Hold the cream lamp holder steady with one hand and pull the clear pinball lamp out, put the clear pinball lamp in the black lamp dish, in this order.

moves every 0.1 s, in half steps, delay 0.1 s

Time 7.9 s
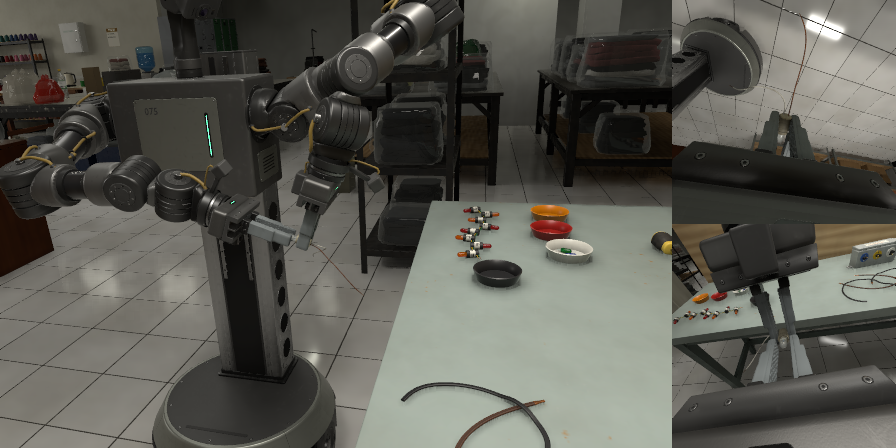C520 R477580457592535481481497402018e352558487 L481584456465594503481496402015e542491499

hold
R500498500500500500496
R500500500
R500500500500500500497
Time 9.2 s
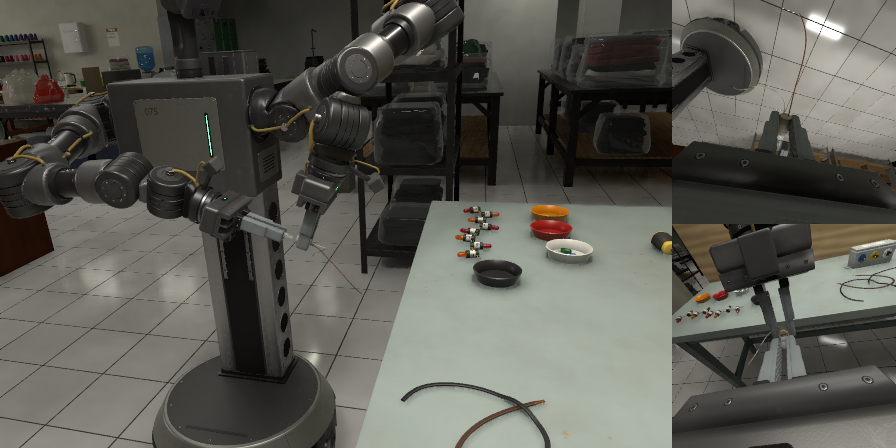C520 R473578458592535481481497402008e349558486 L481584456465594503481496402015e542491499

R486494504
hold
hold
L500500500
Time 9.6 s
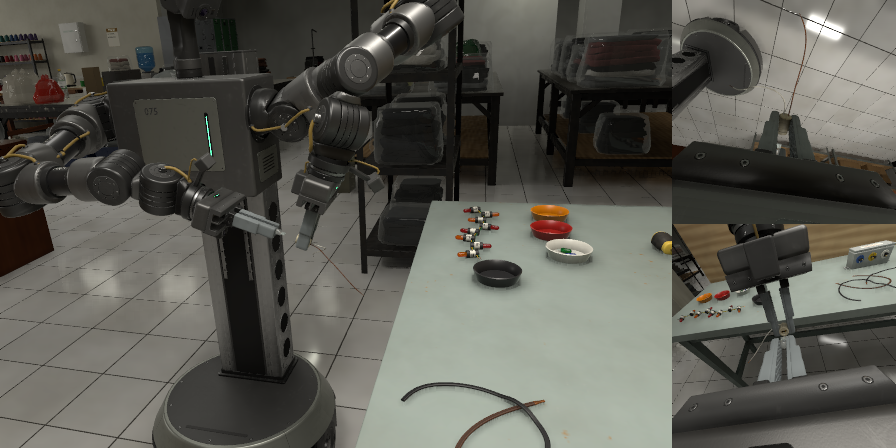C520 R470577458592535481481497402008e345557486 L481584456465594503481496402015e542491499

L502500501
L518502502499504496500
L543502504498506493500
L574504507498510489500
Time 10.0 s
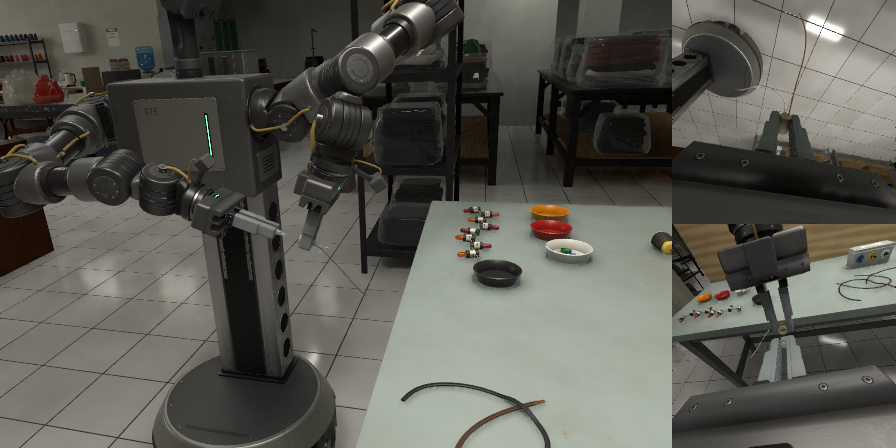C520 R470577458592535481481497402008e345557486 L483584456467594504479497402015e543491499

L596506510496514486500
L612508511496516482500
L619508511495518479500
L621508512495518479500
